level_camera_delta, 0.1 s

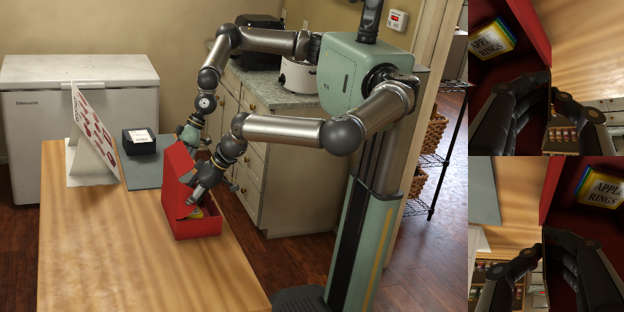R -135 807 1513, -39 87 -30, 60 0 -80, 0, tips 0 -9 144, 23 5 146, 0 6 146, -23 6 145. L -63 805 1290, -49 87 6, -15 -1 -99, 0, tips 0 9 144, 23 -4 146, 0 -5 146, -23 -7 146. Base. Camera 1821, 4 45 89, 100 -9 0

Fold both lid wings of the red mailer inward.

R505500486500532499500t500524486i500487493m500488494r500488494 L498500512500471500500t500475485i500514493m500516492r500512494 B500500500
